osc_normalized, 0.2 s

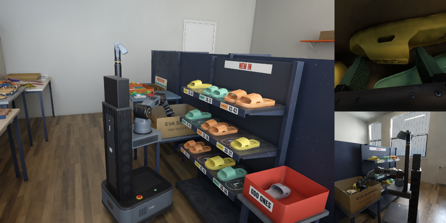R 524 129 617, -22 -76 -61, -95 32 -6, 84. Base. Camera -833 -1420 1375, 60 75 -27, 78 -62 3

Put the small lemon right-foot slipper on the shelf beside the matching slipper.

[-0.009, -0.030, -0.023, 0.000, 0.000, 0.000, -0.78, 0.000, 0.000, 0.000]
